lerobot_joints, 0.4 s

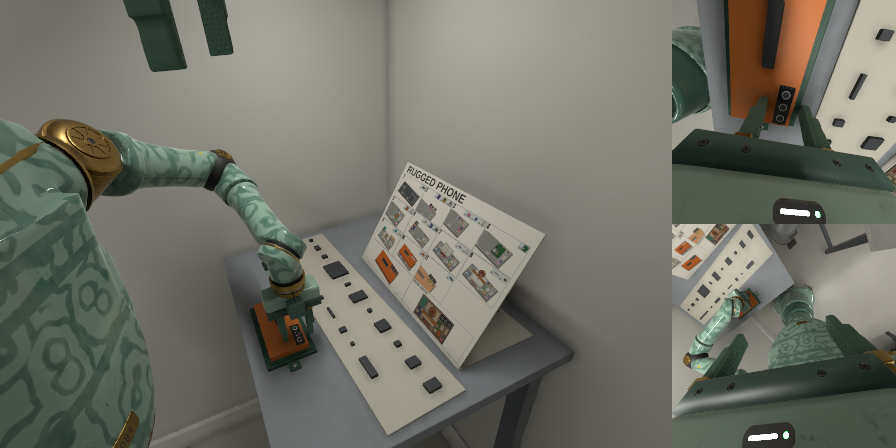R joints 148 -3 -95 63 -89 136 -159, 344 54 597, 0 0 -100, 0 -100 0, 110. L joints 42 64 -72 121 -152 90 143, 321 291 37, 0 0 -100, 93 38 0, 45. Torso joints 376. Base. Camera 449 -245 603, -4 87 -50, 100 -1 -8
{"right_j1.pos": 148.2, "right_j2.pos": -3.1, "right_j3.pos": -94.6, "right_j4.pos": 62.7, "right_j5.pos": -89.2, "right_j6.pos": 135.6, "right_j7.pos": -159.3, "right_grip.pos": 100, "left_j1.pos": 41.7, "left_j2.pos": 64.3, "left_j3.pos": -71.8, "left_j4.pos": 121.4, "left_j5.pos": -151.9, "left_j6.pos": 90.3, "left_j7.pos": 143.2, "left_grip.pos": 41, "t1.pos": 376.1, "forward.pos": 0.0, "left.pos": 0.0, "turn_left.pos": 0.0}

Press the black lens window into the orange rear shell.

{"right_j1.pos": 148.2, "right_j2.pos": -3.1, "right_j3.pos": -94.6, "right_j4.pos": 62.6, "right_j5.pos": -89.3, "right_j6.pos": 135.7, "right_j7.pos": -159.4, "right_grip.pos": 100, "left_j1.pos": 42.1, "left_j2.pos": 64.9, "left_j3.pos": -71.3, "left_j4.pos": 122.6, "left_j5.pos": -151.5, "left_j6.pos": 91.2, "left_j7.pos": 143.2, "left_grip.pos": 41, "t1.pos": 376.3, "forward.pos": 0.1, "left.pos": 0.0, "turn_left.pos": 0.0}
